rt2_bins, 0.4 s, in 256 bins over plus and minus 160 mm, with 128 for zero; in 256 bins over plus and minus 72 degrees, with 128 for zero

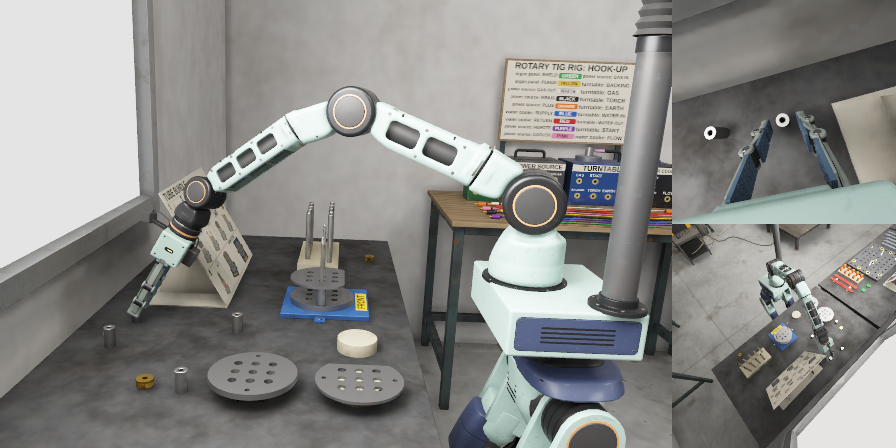R 791 -140 894, 50 1 -87, 1 -100 -1, 44. Base. Camera 372 1029 1360, 1 -97 -23, -100 -2 4

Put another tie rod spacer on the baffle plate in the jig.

0 129 128 127 128 128 128 173 128 128 128
